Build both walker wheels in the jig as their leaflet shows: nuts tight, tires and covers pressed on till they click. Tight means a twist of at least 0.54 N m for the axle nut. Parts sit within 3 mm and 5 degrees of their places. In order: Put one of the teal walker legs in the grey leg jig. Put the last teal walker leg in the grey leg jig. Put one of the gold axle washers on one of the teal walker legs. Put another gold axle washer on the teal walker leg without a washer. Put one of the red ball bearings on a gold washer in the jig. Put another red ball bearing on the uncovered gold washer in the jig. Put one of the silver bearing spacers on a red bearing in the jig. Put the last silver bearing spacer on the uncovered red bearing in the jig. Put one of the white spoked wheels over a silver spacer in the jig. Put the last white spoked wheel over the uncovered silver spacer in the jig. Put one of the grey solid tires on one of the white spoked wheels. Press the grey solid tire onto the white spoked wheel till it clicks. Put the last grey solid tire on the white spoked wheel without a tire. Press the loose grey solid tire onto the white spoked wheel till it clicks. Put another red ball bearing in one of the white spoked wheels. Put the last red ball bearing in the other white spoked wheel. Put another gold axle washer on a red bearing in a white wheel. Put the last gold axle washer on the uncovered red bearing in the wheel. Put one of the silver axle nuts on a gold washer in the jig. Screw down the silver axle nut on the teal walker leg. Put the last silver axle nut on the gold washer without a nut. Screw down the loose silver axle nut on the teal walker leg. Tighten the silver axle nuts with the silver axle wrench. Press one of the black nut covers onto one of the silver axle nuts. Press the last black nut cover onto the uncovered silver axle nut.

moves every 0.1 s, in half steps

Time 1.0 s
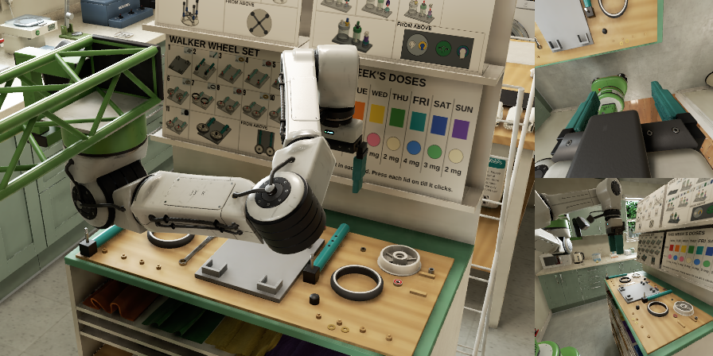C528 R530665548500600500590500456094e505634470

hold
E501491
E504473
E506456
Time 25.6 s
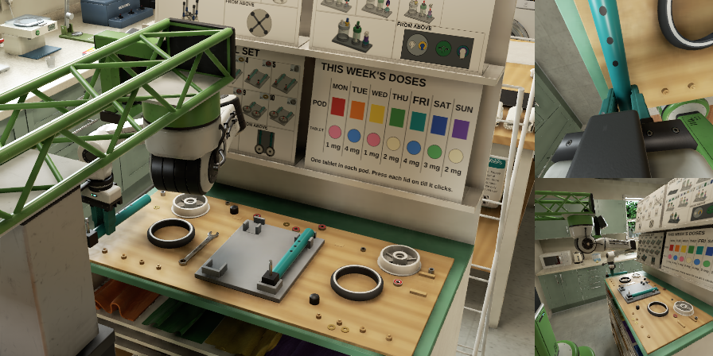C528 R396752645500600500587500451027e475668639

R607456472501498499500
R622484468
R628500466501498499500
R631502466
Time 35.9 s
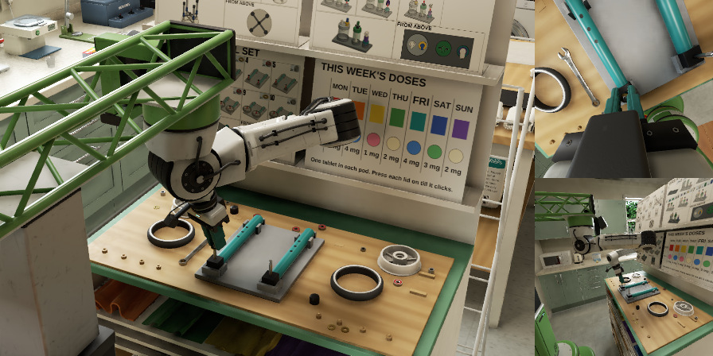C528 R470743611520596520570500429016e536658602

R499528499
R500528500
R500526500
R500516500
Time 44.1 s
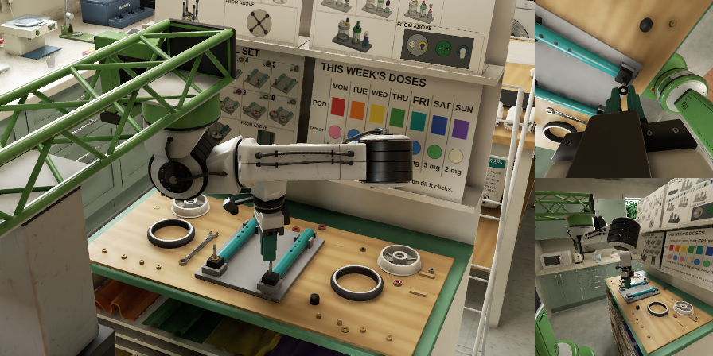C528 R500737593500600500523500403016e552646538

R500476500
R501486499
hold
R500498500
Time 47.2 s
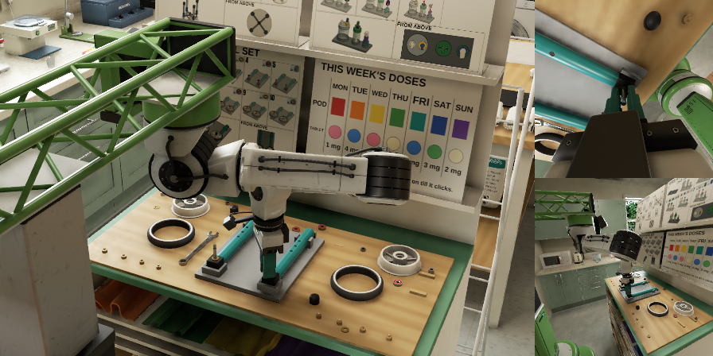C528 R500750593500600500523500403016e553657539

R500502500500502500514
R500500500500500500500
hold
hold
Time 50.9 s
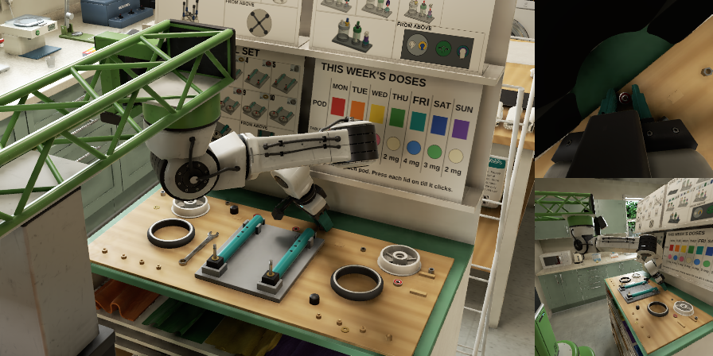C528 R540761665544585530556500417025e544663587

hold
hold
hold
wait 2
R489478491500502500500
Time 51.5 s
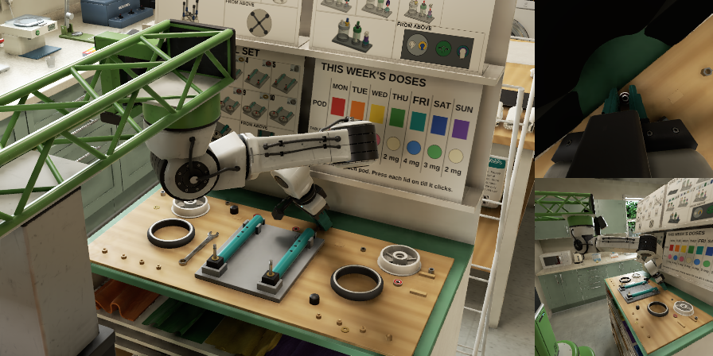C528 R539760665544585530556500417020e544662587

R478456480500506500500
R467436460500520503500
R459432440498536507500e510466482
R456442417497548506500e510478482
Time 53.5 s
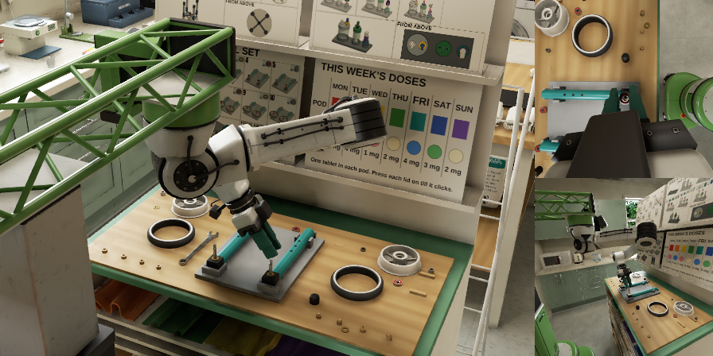C528 R504735593551585486473500404020e546649583

R500510500
R499512501
R499512501
R500514500
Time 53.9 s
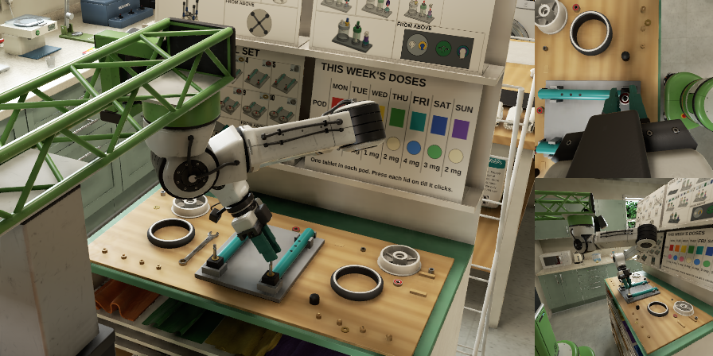C528 R504737593551585486473500404020e546651584

R500516500
R500524500
R500534500
R499538499
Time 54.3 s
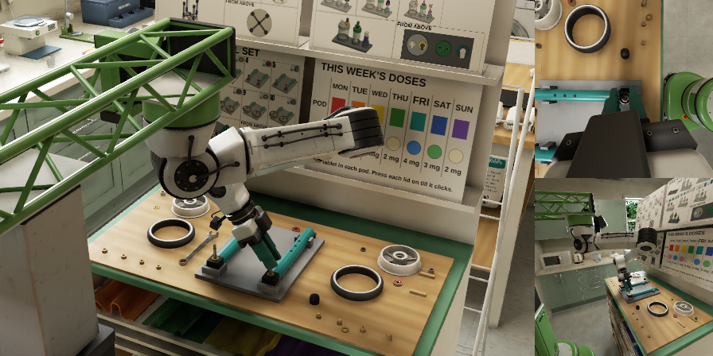C528 R504744593551585486473500404020e546655585

R499538499
R500524500
R500510500500500500514
R499502501500500500513
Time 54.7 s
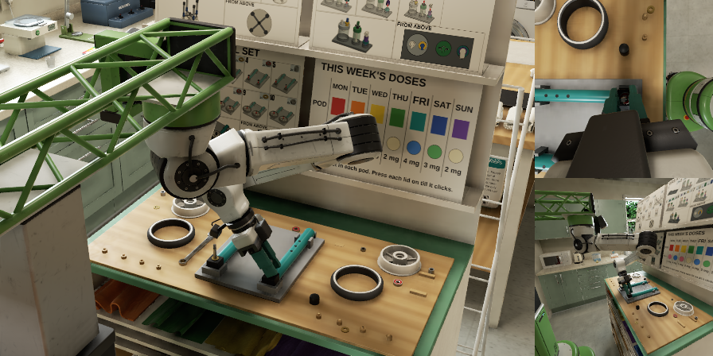C528 R504748593551585486473500404020e545659586

hold
hold
hold
hold
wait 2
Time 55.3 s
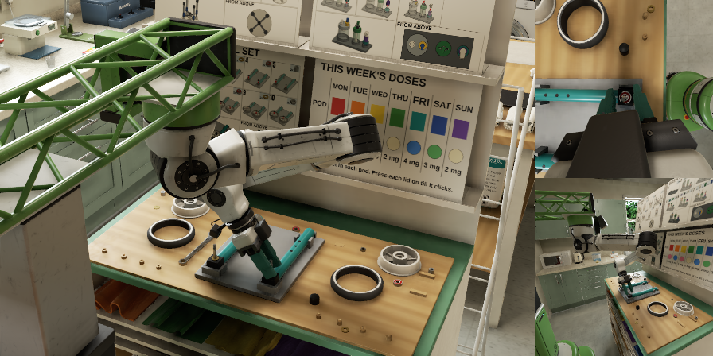C528 R504748593551585486473500404033e545659586

R489480503
R474456508
R459432518500498503500e479458545
R451424533499492504500e468438559
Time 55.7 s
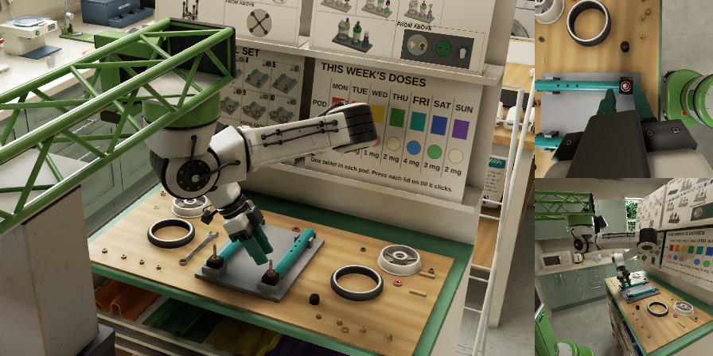C528 R498738596550585487474500403033e543654591

R459446570497480508500e466442552
R473480601496466513500
R486508619494458517500
R493522623494456517500
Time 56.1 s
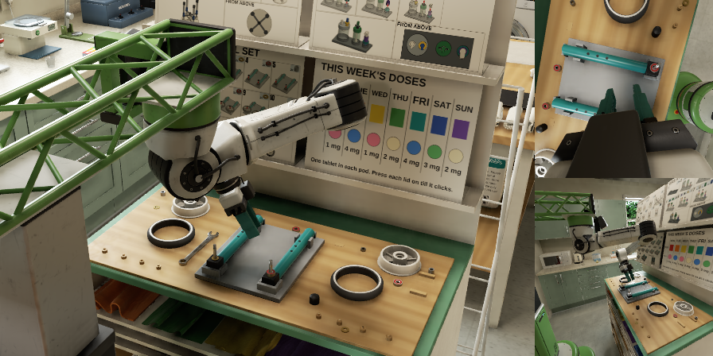C528 R492734613545589494495496400033e538645599

R499528626497454514500
R499528626498452513500
R500528624500452511500
R499528626501452513500
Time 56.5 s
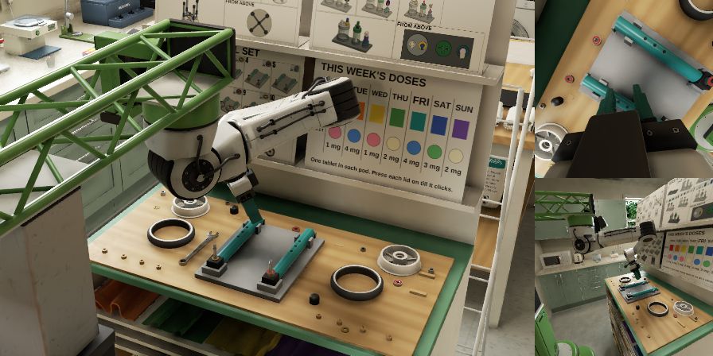C528 R492740640537593505528494404033e535645603

R499528626501452510500
R499528623504452507500
R501530619506454506500
R502532609504458504500
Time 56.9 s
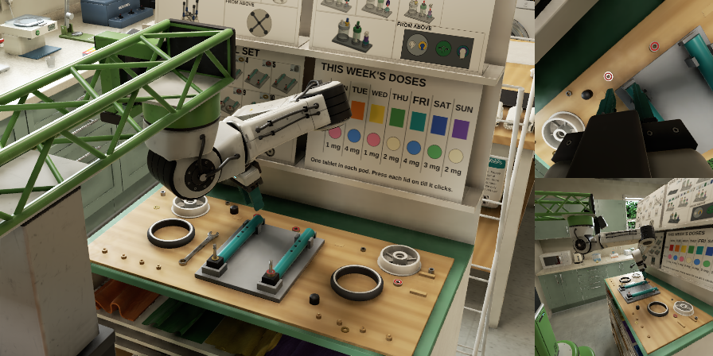C528 R492745666527595517559498419033e531650609

R504536576503470503500
R508538543504486501500
R507526516503494500500
R504510504
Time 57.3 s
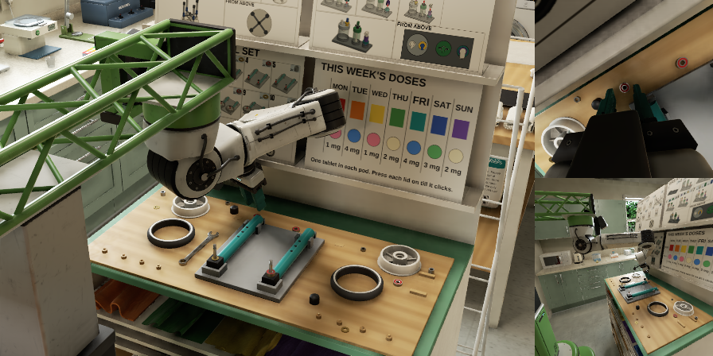C528 R493752677523595522570500428033e528655612

hold
hold
R504520504
R508540509
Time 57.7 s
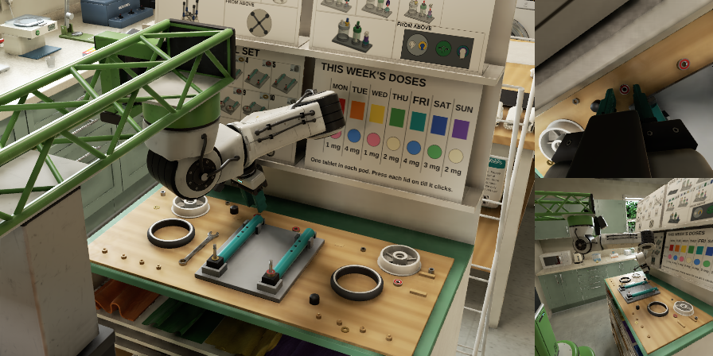C528 R493755677523595523570500428033e528656612

R510546510
R510536507500500500467
R506520503
R501506501
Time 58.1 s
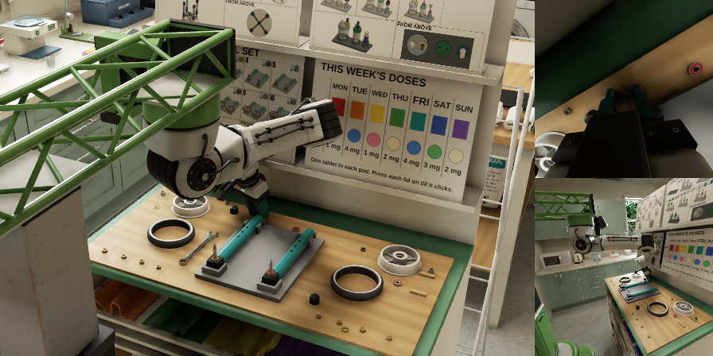C528 R495761679523595522570500428033e527662613

hold
hold
hold
hold
hold
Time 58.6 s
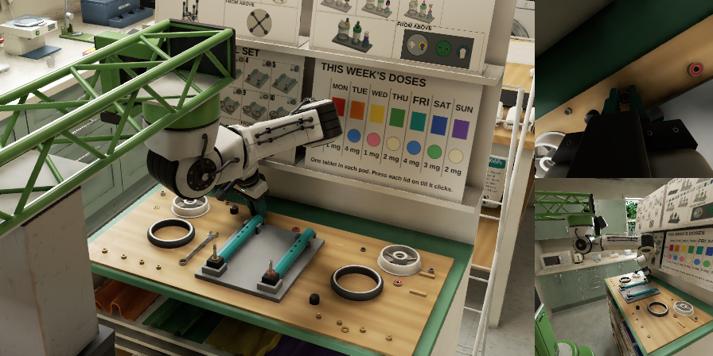C528 R495761679523595523570500428021e527662613

R493472493e509490492
R485444484500502500500e513466490
R475418463500504500500e516444488
R466412436500508500500
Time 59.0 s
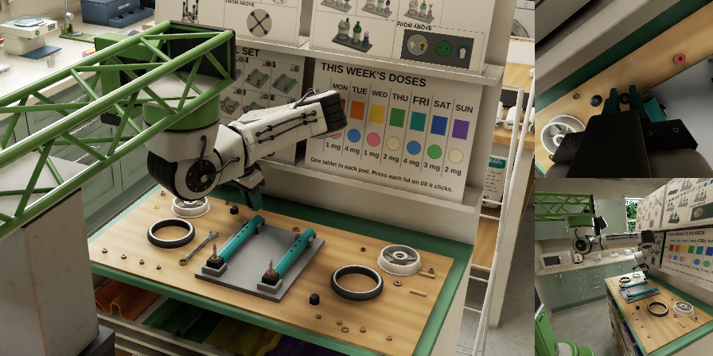C528 R491749673524595523568500427021e529656611

R462428406500512500500
R460460383499516501500
R459474373499520501500
R459478371497522500500
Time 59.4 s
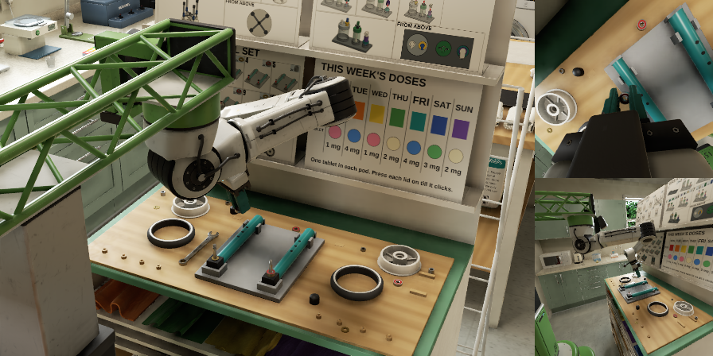C528 R482740649525595520559501419021e533646606

R459480371499522499500
R459480371499520499500e501506501
R460480372500520500500
R463484380500520500500
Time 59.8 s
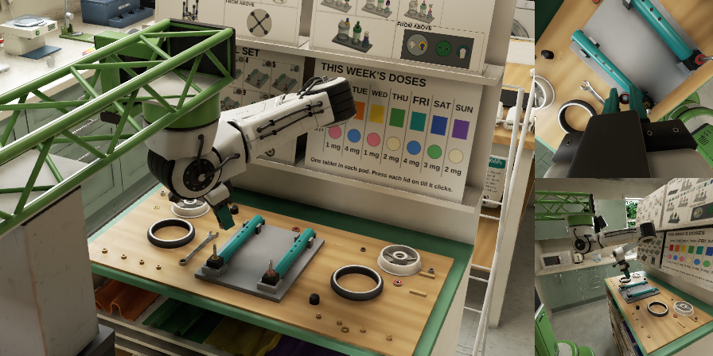C528 R474735622528595516546501411021e533646606

R471488406499516499500
R479490435497510500500
R489494466
R496498487500502500500
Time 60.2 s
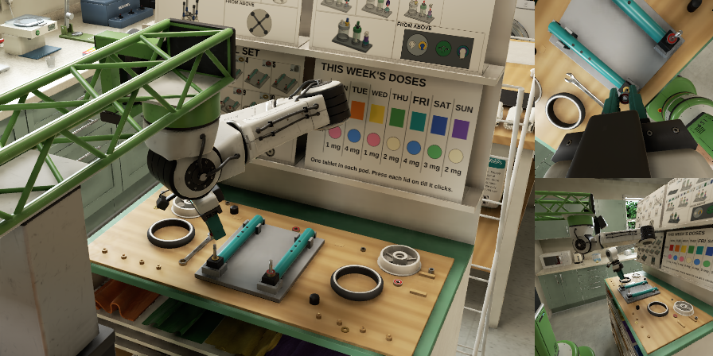C528 R470734611529595514541500409021e531650609

hold
hold
R500510500
R500518500
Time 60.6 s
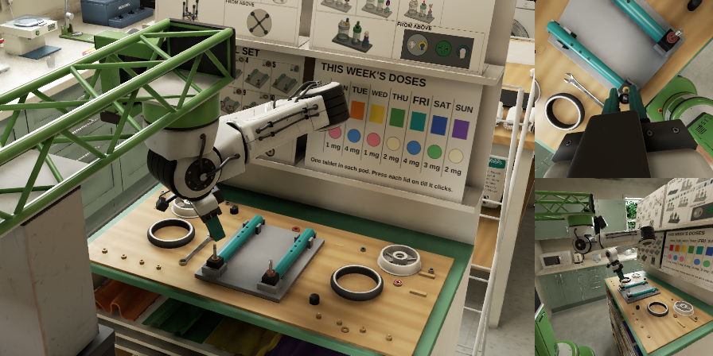C528 R470735610530595514541500409021e530650610

R500522500
R500520500
R500518500
R500516500
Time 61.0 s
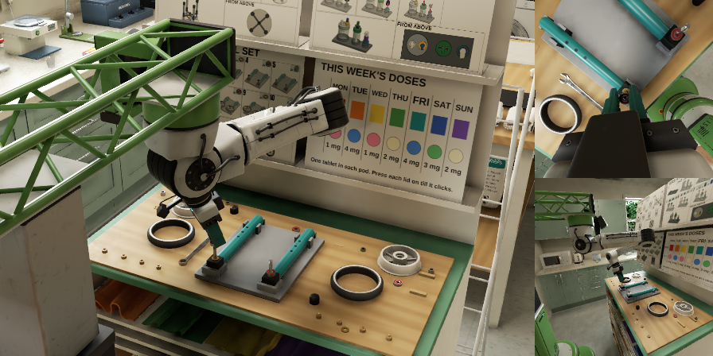C528 R470739611529595514541501409021e530654610

R500524500
R500534500
R500538500
R499536499
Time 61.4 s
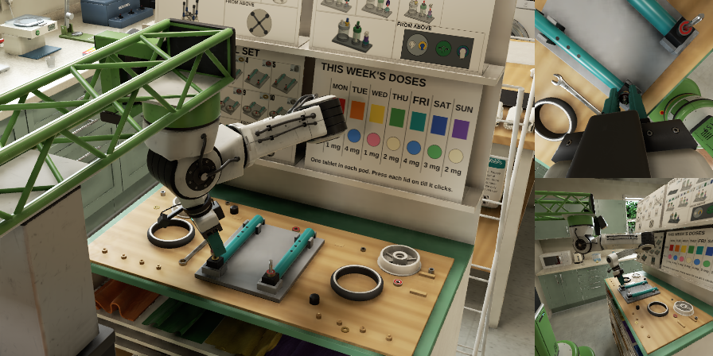C528 R470747611530595514541500409021e529658611

R499524499
R500512500500500500514
R500502500500500500512
R500500500
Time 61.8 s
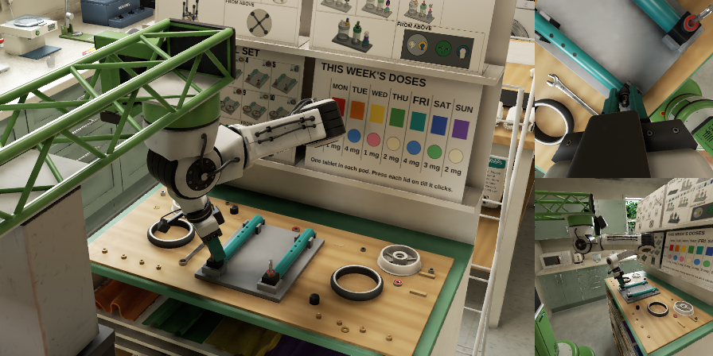C528 R470749611530595514541500409026e529661611

hold
hold
hold
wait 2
R500472500
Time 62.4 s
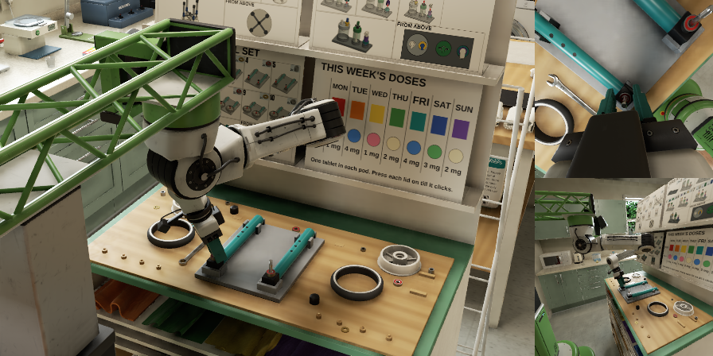C528 R470749611530595514541500409033e529661611

R500442500
R500408500
R497390506500500500493e509422486
R485398531499496501500
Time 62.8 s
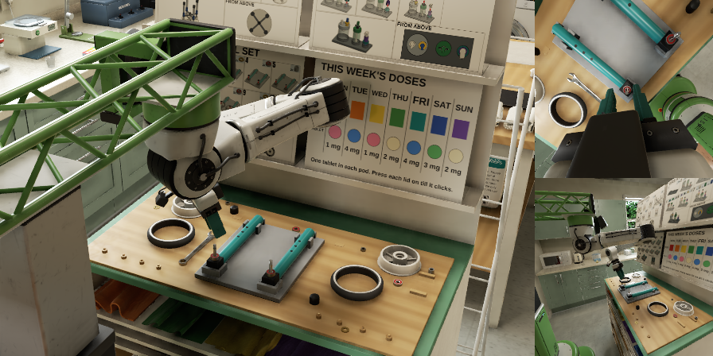C528 R470729612529595514541501409033e530648610

R471426562497490503500
R456474593497486503500
R448516608497484503500
R444536615497482503500
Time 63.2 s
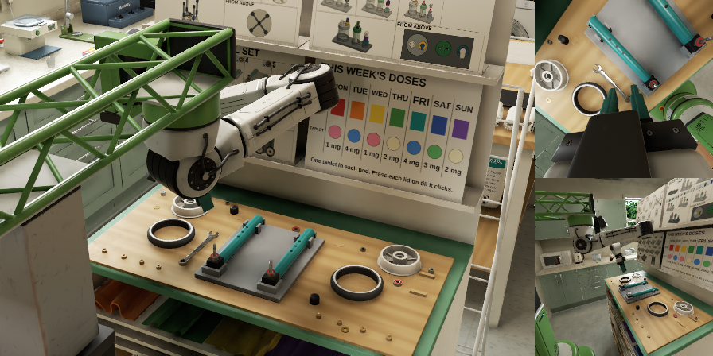C528 R462724628527595514549499413026e525642615

R441540615497482503500
R443540616497482503500
R444542615499482504500
R444542615500482503500
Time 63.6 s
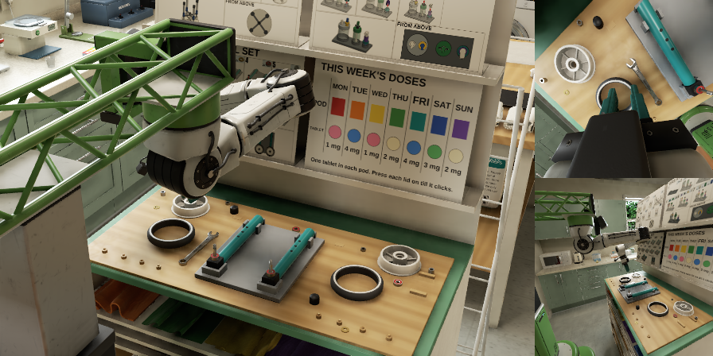C528 R450733652523596514559498420026e513649625

R444542615500480503500
R443540616500480503500
R444540615500482503500
R444542615500482503500
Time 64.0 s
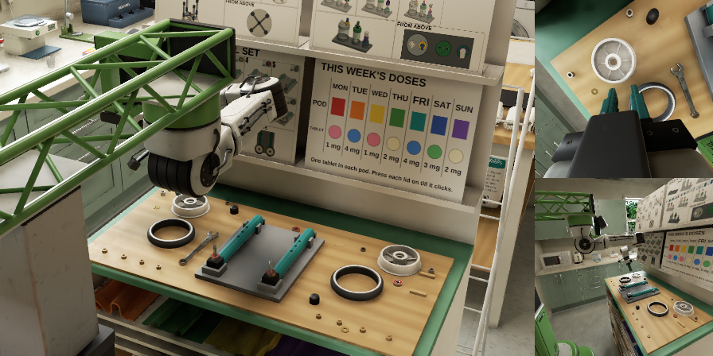C528 R438741677519597516570498428026e497657634

R445542616500482503500
R447540612501482504500
R450538604501482504500
R459530581501486501500
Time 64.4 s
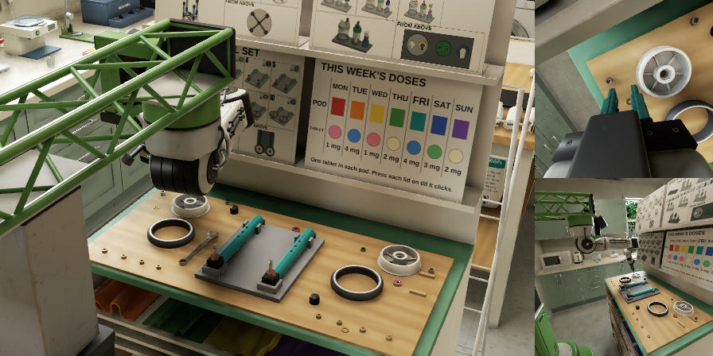C528 R426750702514598517579500439026e478666639

R471522556501490501500
R487512529
hold
hold
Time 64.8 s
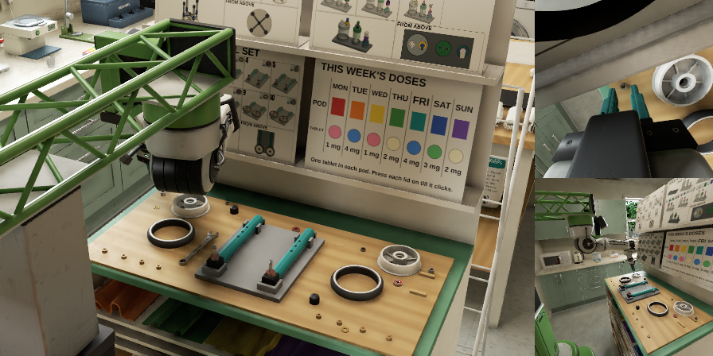C528 R423752708513598518581500441026e470670640

hold
R501520504
R501538507
R501546507
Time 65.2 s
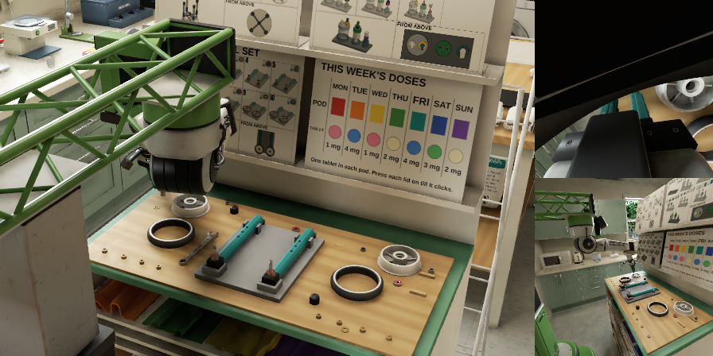C528 R423757709513598518581500441026e468672640

R506536506501500499474
R503520503
hold
R500500500
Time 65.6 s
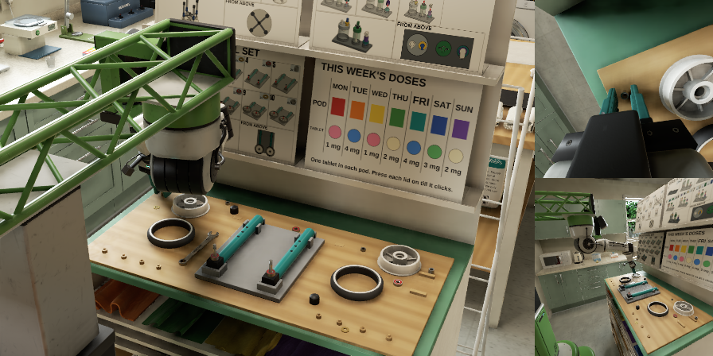C528 R424761709513597519581500441022e466675639

hold
hold
hold
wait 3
R499476490
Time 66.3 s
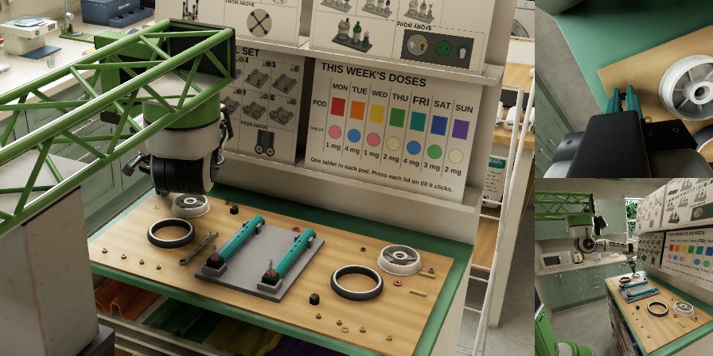C528 R424761709513597519581500441012e466675639

R502454476
R518450447500504500500
R537462414497510500500e595468489
R549470395497512500500
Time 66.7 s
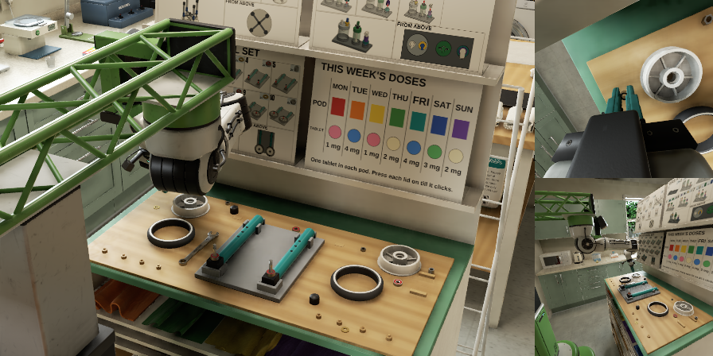C528 R427753699514597519579500439012e480668638

R552474389499512501500
R552478386497512500500
R554478386497512500500
R554478386499512499500
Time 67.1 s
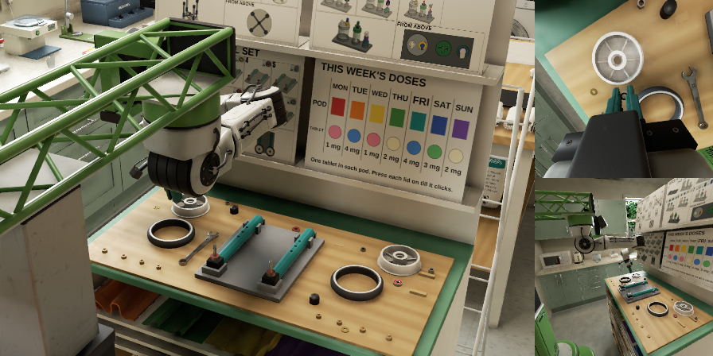C528 R438747675515597517574501432012e500661632

R554476386499512499500
R552476386497512500500
R552478386497512500500
R553478388500512500500e565486452
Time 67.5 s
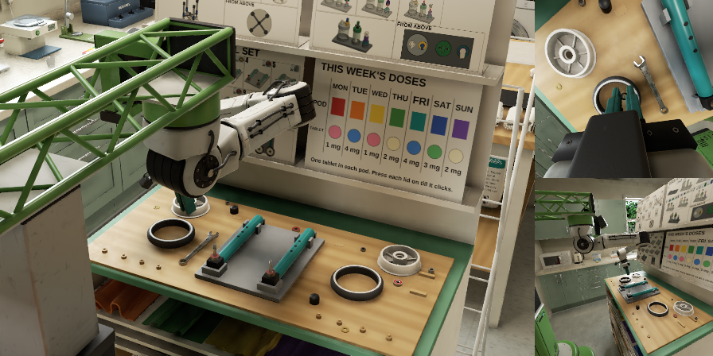C528 R448743654516597516568500427012e515655624

R552478389500512500500
R552476389499512499500
R552476389499512499500
R552478392499512499500
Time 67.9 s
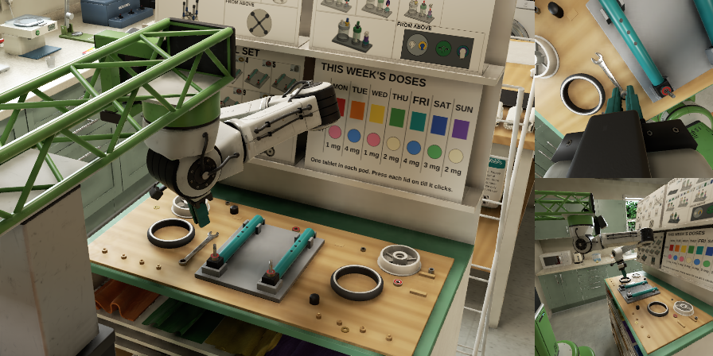C528 R459738631518597515562500422012e527652613

R547480399500512500500
R535484421500510500500
R522490448
R512496475497502500500
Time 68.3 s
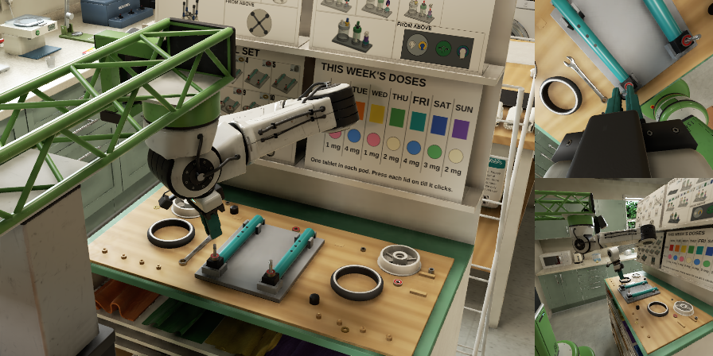C528 R468735612519597514556501417012e535649604

hold
hold
hold
R497494500
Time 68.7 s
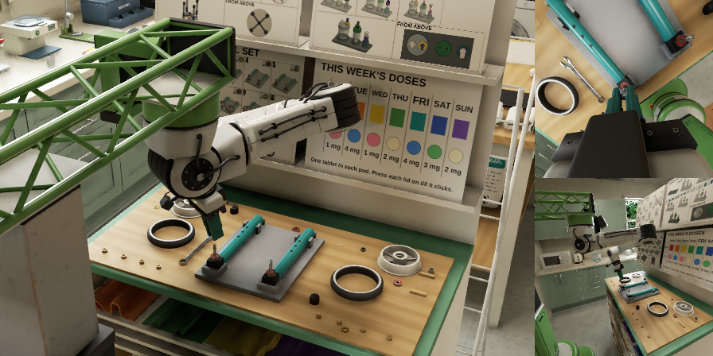C528 R469734610519597513556500417012e536649603

R497492500
R500494500
hold
R500498500
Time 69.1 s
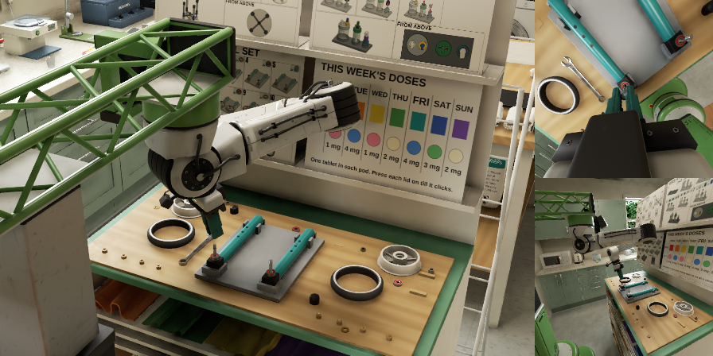C528 R469733610519597513556500417012e536648603

hold
hold
hold
R500510500
R500520500
